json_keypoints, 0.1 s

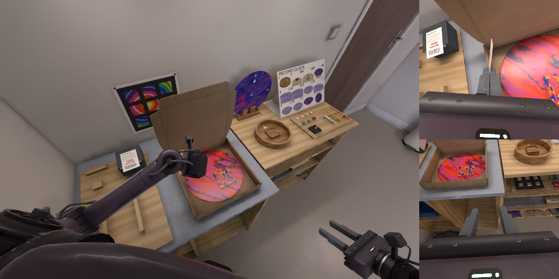R 368 -289 1001, 58 58 -57, 71 -71 0, 38. L 467 247 985, 41 50 -77, 45 -84 -31, 0. Base. Head 17 49. Camera 129 21 1580, 63 20 -75, 30 -95 0
{"right": {"points": [298.5, -358.8, 1070.4, 347.3, -268.8, 1001.4, 388.6, -310.0, 1001.4]}, "left": {"points": [417.9, 187.6, 1077.3, 471.3, 238.8, 982.3, 462.4, 255.7, 988.4]}, "base": [0.0, 0.0, 0.000], "head": [0.301, 0.851]}

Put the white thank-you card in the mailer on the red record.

{"right": {"points": [298.1, -358.3, 1070.7, 347.0, -268.3, 1001.6, 388.2, -309.5, 1001.7]}, "left": {"points": [429.9, 174.9, 1058.3, 486.6, 225.3, 964.8, 483.2, 242.6, 974.2]}, "base": [0.1, 0.1, 0.000]}
